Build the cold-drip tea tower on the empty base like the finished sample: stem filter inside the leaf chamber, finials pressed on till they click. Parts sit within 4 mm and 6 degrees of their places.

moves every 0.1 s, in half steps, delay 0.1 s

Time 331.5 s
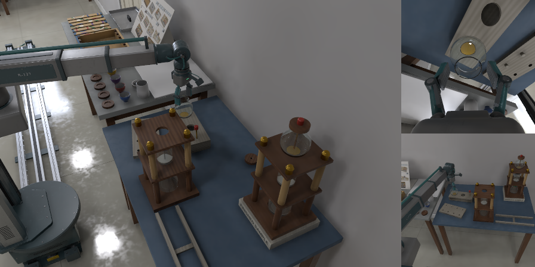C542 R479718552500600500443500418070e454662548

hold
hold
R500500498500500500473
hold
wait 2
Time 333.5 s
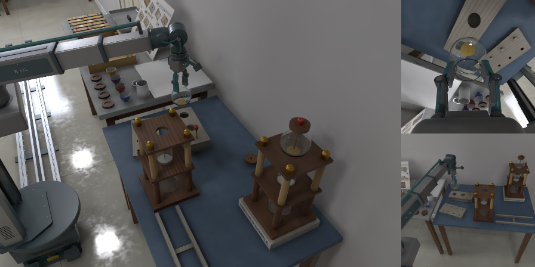C542 R476691539500600500443500418049e451636535

R485408401
R485406403
R487404405
R492402406
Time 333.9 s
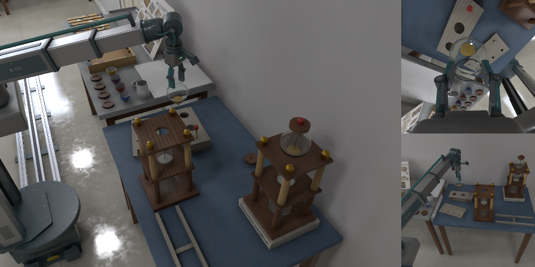C542 R474675523500600500443500418049e449622521

R494402406
R494402406
R496402406
R495406404
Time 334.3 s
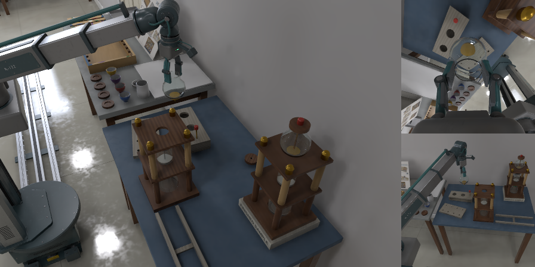C542 R473658507500600500443500418049e449607507

R495410400
R494420394
R491432386
R487454377
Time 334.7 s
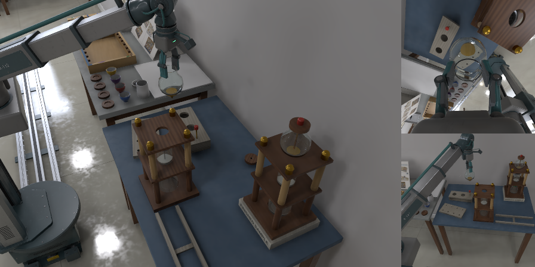C542 R472643489500600500443500418049e449595491

R482480371
R478510372
R477532380
R479548404
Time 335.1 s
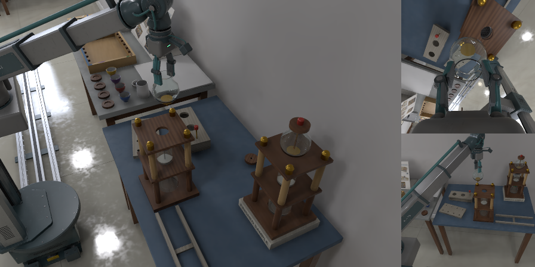C542 R469640471500600500443500418049e447593476

R483554432
R490540463
R495520483
hold
